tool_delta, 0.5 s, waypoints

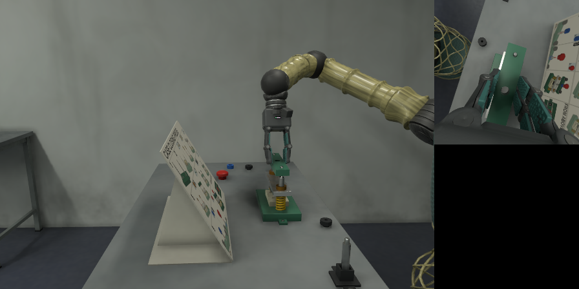R 178 276 1005, 0 94 -33, -100 0 1, 38. Camera 439, 0 22 97, 100 2 0

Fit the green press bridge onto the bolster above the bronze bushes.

R496500511500500500479
